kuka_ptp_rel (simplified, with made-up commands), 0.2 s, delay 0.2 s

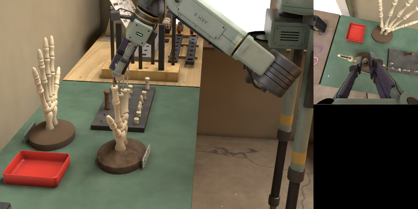R joints -94 103 55 98 78 96 -23, 640 316 1089, 46 4 -89, 19 -98 5, 17. Torso joints 588. Base. Camera 386 1456 1491, 12 -91 -40, -99 -14 1

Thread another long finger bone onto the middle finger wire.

PTP_REL {A1 -0.33, A2 -0.85, A3 0.73, A4 1.25, A5 0.67, A6 -0.74, A7 -0.38}
GRIP(8.9)
